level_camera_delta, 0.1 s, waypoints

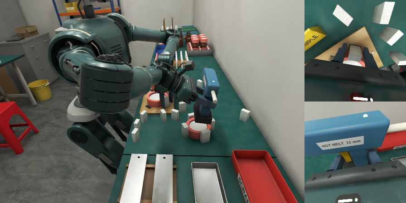R 176 336 528, 86 49 -10, -11 0 -99, 58. L 35 472 747, 0 100 -2, -77 -1 -64, 46. Base. Camera 513, -4 52 85, 100 8 0

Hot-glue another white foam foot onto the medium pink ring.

R500499500500500500497 L499495500500500500500 B500500500
